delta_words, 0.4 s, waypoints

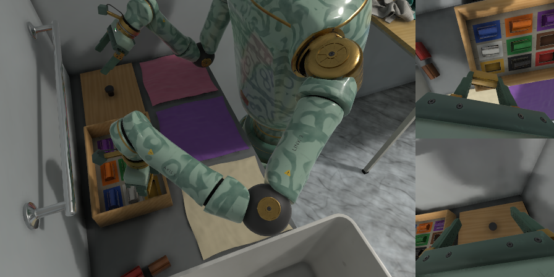R -343 605 763, -72 65 -26, -35 -1 94, 110. L -163 667 352, -7 100 2, 9 -1 100, 49. Base. Camera 782, 0 81 59, 100 1 0

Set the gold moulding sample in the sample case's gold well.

R near 1 L left 4 down 8 away 24 tipnear 1 ccw 15 tipright 3 close 3 B500500500
